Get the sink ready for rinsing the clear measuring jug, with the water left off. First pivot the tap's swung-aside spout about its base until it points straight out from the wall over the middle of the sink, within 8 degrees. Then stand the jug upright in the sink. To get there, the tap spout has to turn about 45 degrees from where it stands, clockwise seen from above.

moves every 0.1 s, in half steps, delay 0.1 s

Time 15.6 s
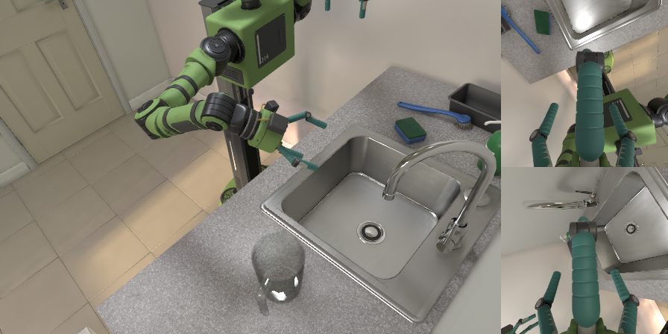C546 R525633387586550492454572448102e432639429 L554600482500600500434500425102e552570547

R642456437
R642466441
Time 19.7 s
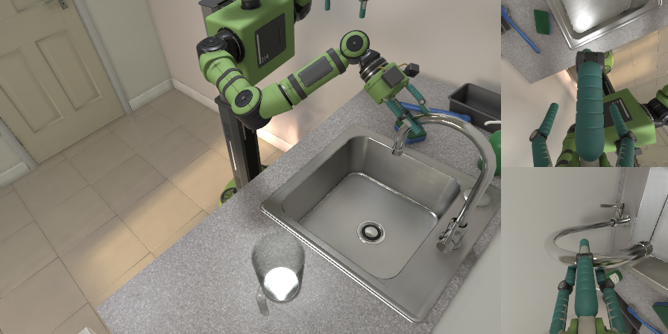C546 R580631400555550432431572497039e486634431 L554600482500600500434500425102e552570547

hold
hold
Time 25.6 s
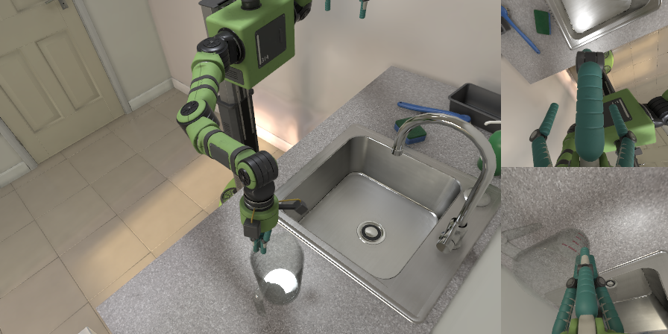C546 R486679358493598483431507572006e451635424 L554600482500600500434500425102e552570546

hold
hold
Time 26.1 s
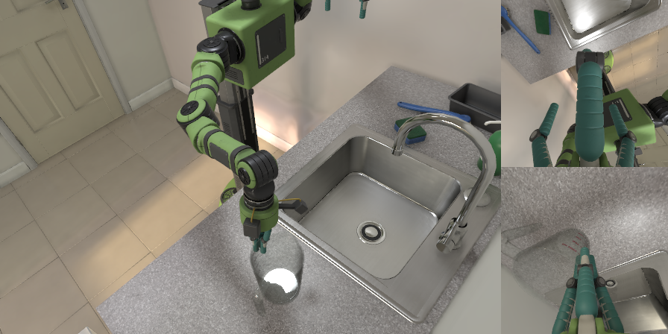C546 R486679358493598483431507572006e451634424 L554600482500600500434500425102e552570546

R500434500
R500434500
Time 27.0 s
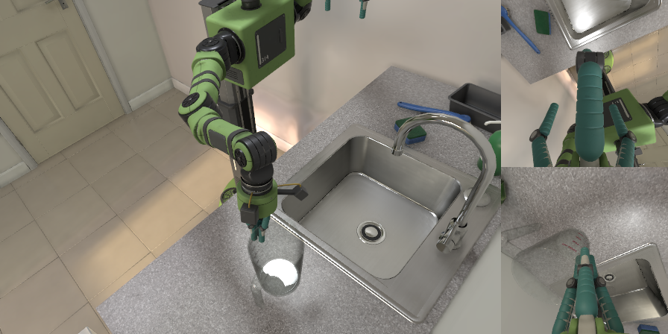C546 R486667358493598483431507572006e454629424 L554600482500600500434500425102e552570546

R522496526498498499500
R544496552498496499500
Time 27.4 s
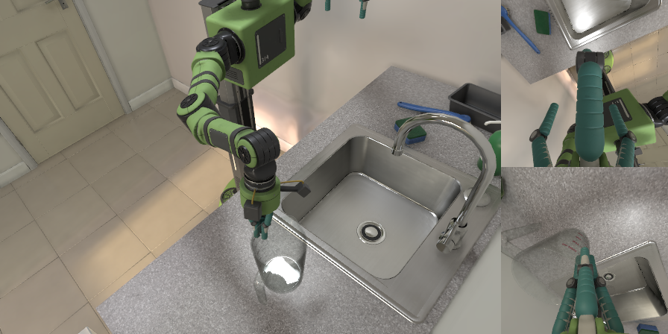C546 R489666362493598483431508572006e452630425 L554600482500600500434500425102e552570546

R592494606500484500500
R598496611500480500500
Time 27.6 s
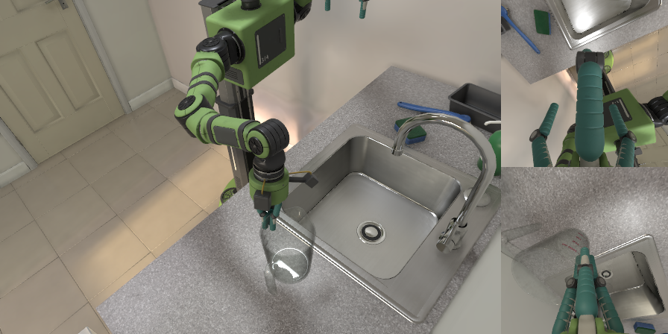C546 R494666366493598482430508570006e451631425 L554600482500600500434500425102e552570546

R600500612501478498500
R598508611503478499500e526504498
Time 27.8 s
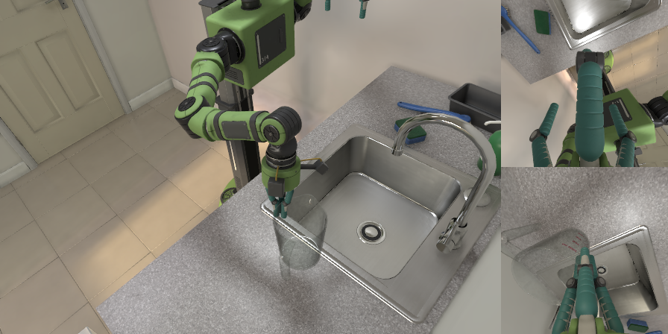C546 R501666374494598482426508567006e451632424 L554600482500600500434500425102e552570546

R594518607503478499500e531504497
R588534601502478501500e532508500
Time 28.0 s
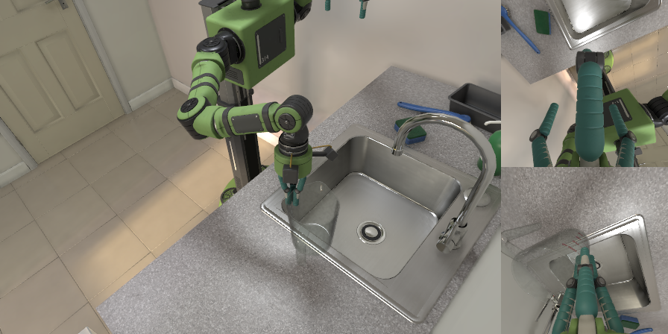C546 R510666384495598481422508562006e454632424 L554600482500600500434500425102e552569547

R583548594500478500500
R574564585500478500500
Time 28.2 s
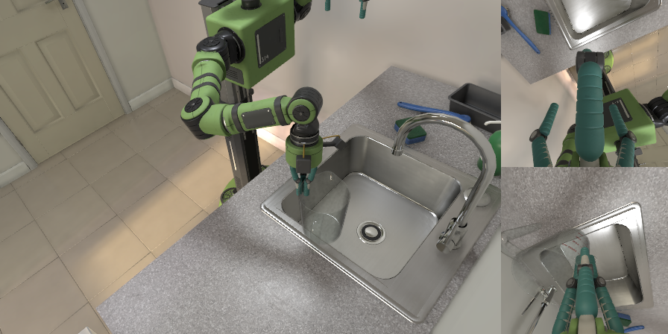C546 R517669392496598482418507557006e457633424 L554600482500600500434500425102e552570547

R566578575501480498500
R556594563501482498500
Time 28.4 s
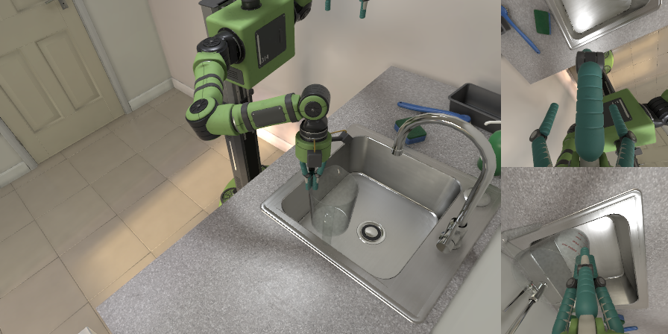C546 R523673398497598481415507553006e459635424 L554600482500600500434500425102e552570546

R548608554501484498500
R539624545
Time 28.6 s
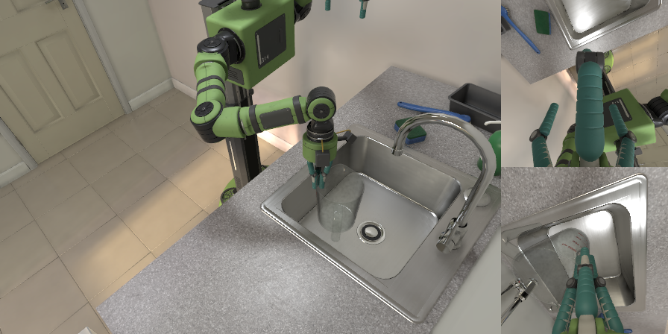C546 R526679402497598481413507549006e460637425 L554600482500600500434500425102e552570546

R531636535500492500500
R522640526
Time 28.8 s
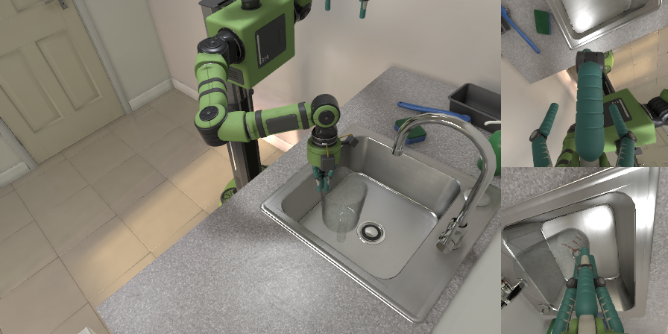C546 R529687406498598482412507546006e462641425 L554600482500600500434500425102e552570546

R514640517
R508626511499498497500
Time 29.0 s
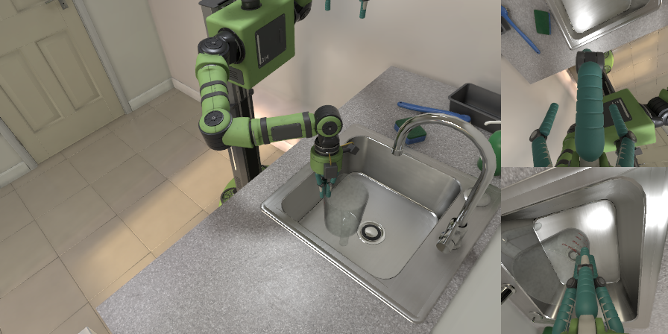C546 R532700408498598482411507545006e463647426 L554600482500600500434500425102e552570546

R502610505
R501584503
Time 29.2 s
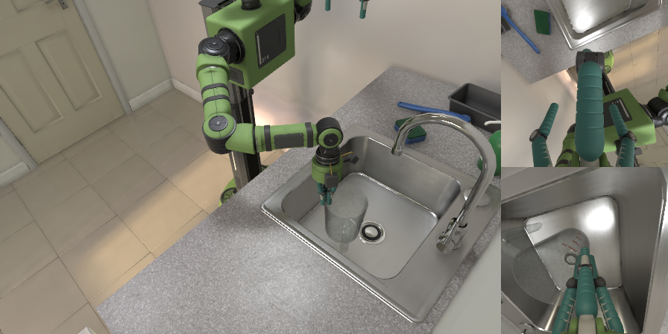C546 R532710409498598482411507545006e464651427 L554600482500600500434500425102e552570546

R499562502
R500544500
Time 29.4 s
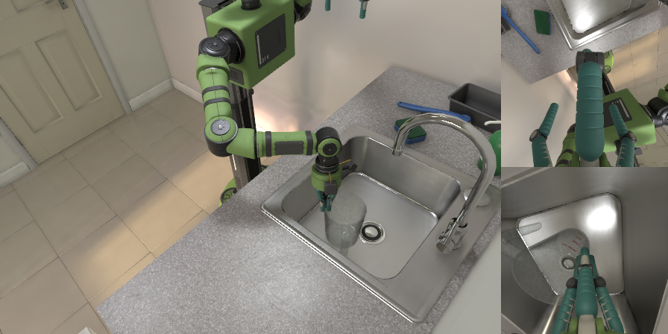C546 R532717409499598481411507544006e464653428 L554600482500600500434500425102e552570546

R500530500
R500520500
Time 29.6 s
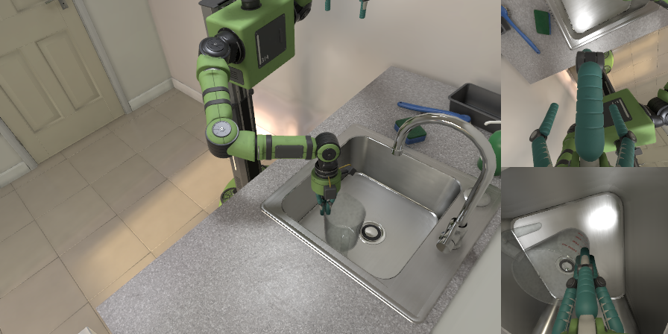C546 R532720409499598481411508544006e464655428 L554600482500600500434500425102e552570546

hold
hold
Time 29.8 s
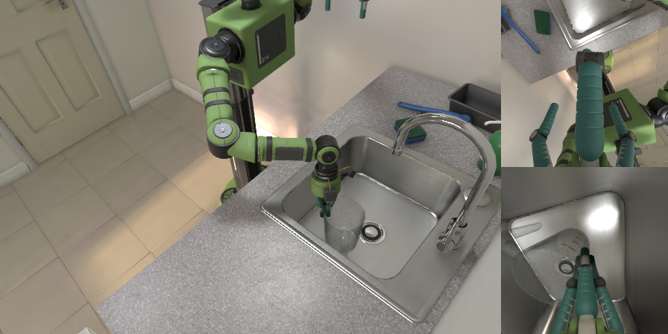C546 R532722409499598481411507544006e464655428 L554600482500600500434500425102e552570546

hold
hold
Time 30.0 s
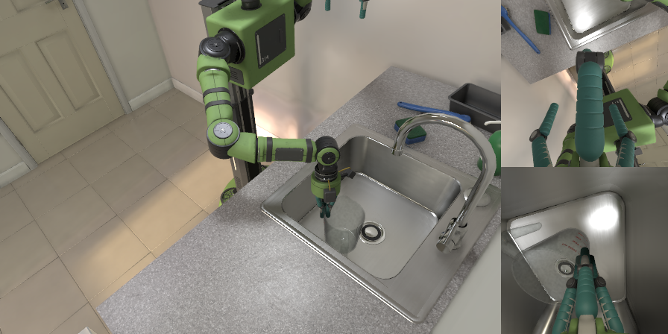C546 R532722409499598481411508544006e464655428 L554600482500600500434500425102e552570546

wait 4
R500502500500500500530
hold
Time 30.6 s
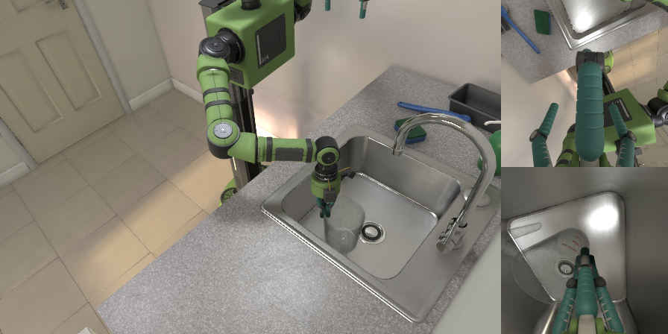C546 R532722409499598481411508544007e464655428 L554600482500600500434500425102e552570546

hold
hold
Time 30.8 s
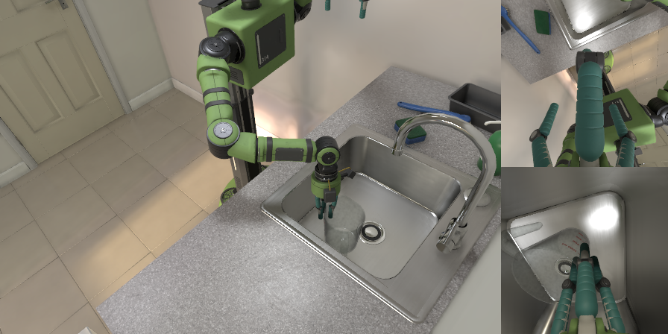C546 R532722409499598481411508544032e464655428 L554600482500600500434500425102e552570546

R500500500
hold
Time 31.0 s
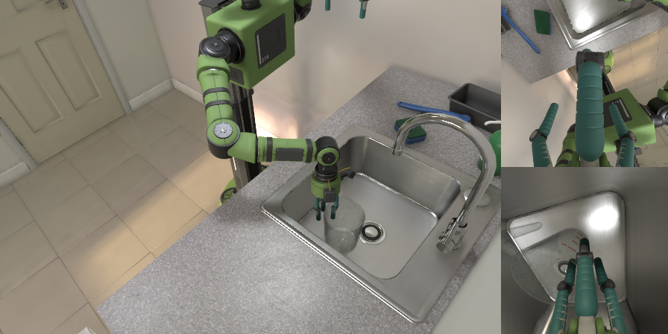C546 R532722409499598481411508544036e464655428 L554600482500600500434500425102e552570546

R501492503500500500528
R500478504
R500452509500500500540
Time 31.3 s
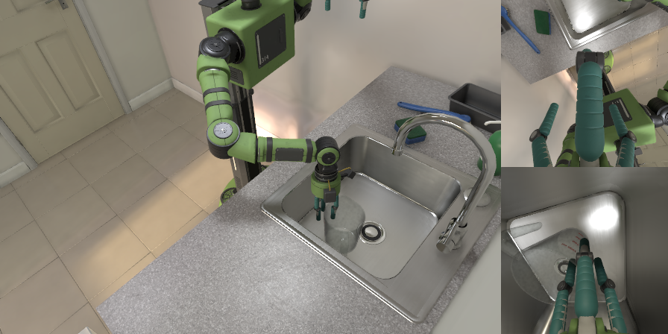C546 R532722409499598481411508544040e464655428 L554600482500600500434500425102e552570546

R501422514500500500530
R497394519500500500529
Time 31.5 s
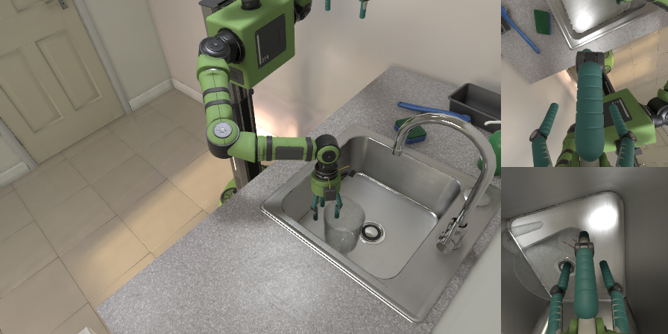C546 R532719410499598481411508544079e464653428 L554600482500600500434500425102e552570546

R493374521
R484364521502500501514
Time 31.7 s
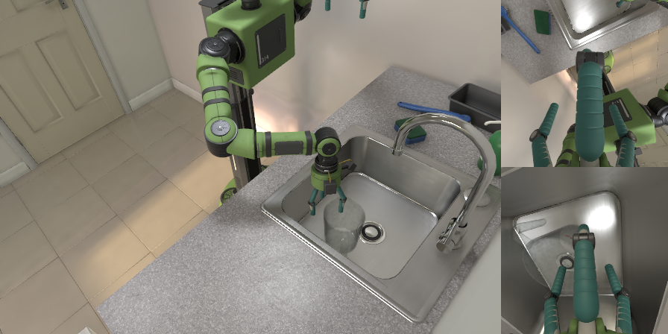C546 R532711411499598481411508544098e463650427 L554600482500600500434500425102e552570546

R478362520
R472372517
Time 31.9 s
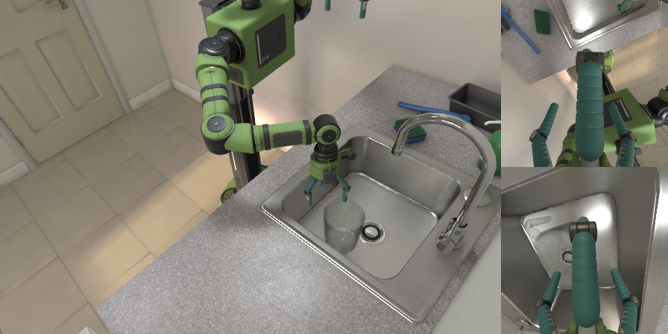C546 R531701413500598481411508544102e461646426 L554600482500600500434500425102e552570546

R473388515
R475410512499500502500
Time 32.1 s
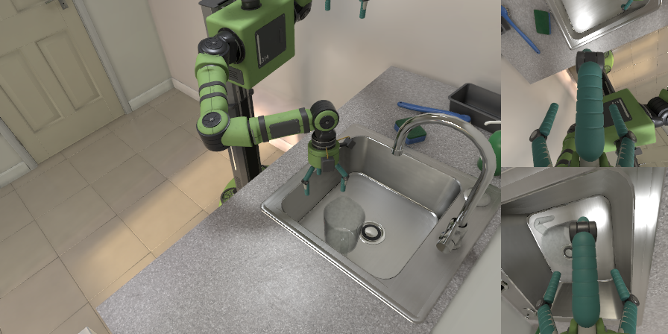C546 R530693414500598482411508544102e461644425 L554600482500600500434500425102e552570546

R482434508
R486458504
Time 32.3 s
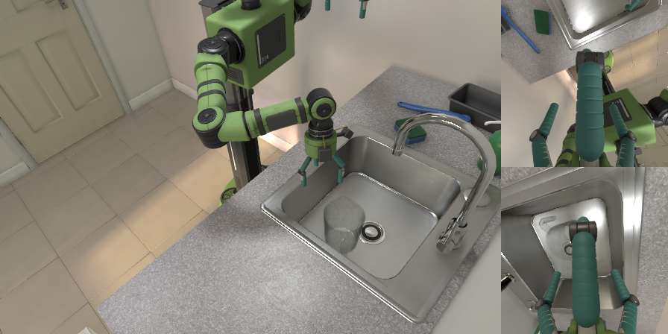C546 R527684415499598481411508544102e459640425 L554600482500600500434500425102e552570546

hold
hold
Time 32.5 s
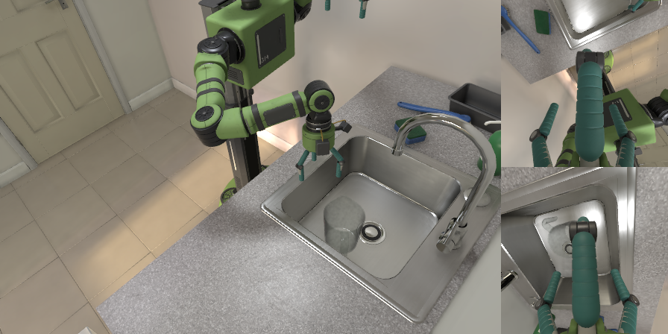C546 R526681416499598481411508544102e459639425 L554600482500600500434500425102e552570546

R498496499
R500498500
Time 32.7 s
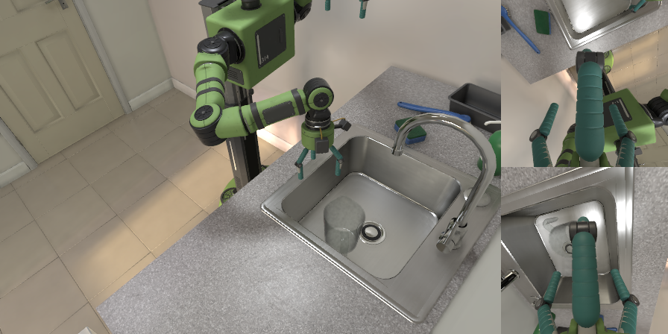C546 R526680416499598481411507544102e458639425 L554600482500600500434500425102e552570546

hold
hold
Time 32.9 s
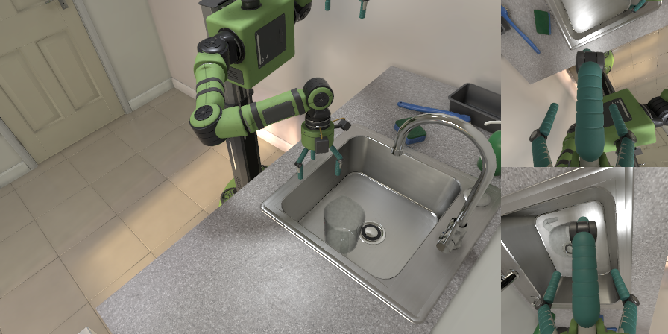C546 R526680415499598481411507544102e458639425 L554600482500600500434500425102e552570546

hold
hold
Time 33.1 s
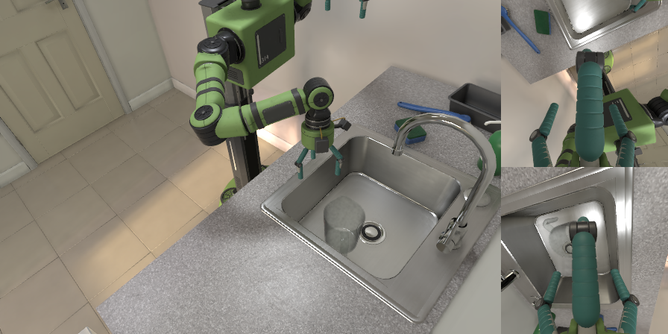C546 R526680416499598481411507544102e459639425 L554600482500600500434500425102e552570546

hold
hold
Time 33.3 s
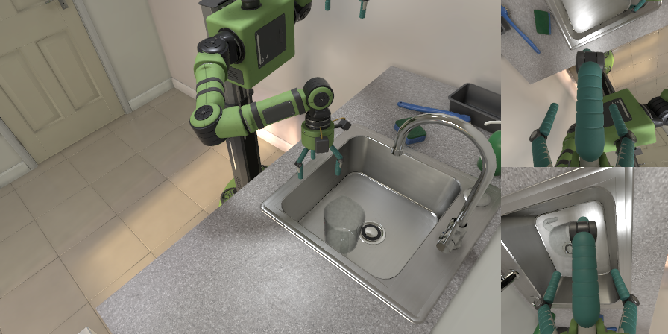C546 R526680415499598481411507544102e459639425 L554600482500600500434500425102e552570546

hold
hold
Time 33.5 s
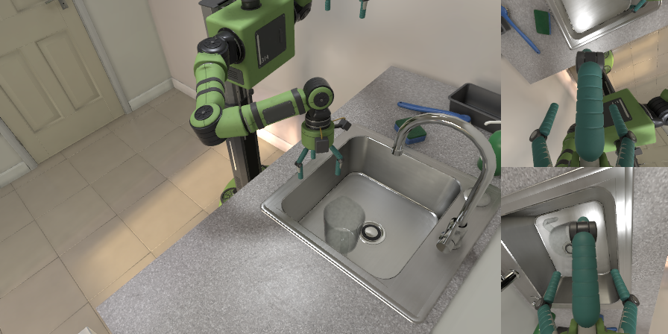C546 R526680415499598481411507544102e459639425 L554600482500600500434500425102e552570546

hold
hold
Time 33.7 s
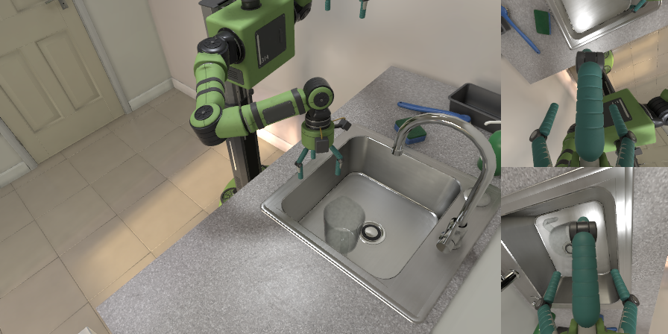C546 R526680416499598481411507544102e459639425 L554600482500600500434500425102e552570546

done
